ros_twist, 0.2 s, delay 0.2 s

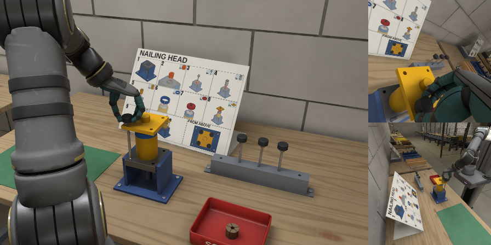R 458 147 222, 0 1 -100, 50 -87 -1, 20, tips 11 23 104, 20 56 105, 5 55 105. Base. Camera -177 -264 605, 82 33 -47, 38 -93 0

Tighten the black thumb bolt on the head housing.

twist: {linear: {x: 0.000, y: -0.001, z: 0.000}, angular: {x: -0.01, y: -0.01, z: -1.37}}
gripper: {position: 0.005}
thumb: {thumb_x: 0.000, thumb_y: 0.000, thumb_z: 0.000}
index: {index_x: 0.000, index_y: 0.000, index_z: 0.000}
middle: {middle_x: 0.000, middle_y: 0.000, middle_z: 0.000}
cmd_vel: {linear: {x: 0.000, y: 0.000}, angular: {z: 0.00}}
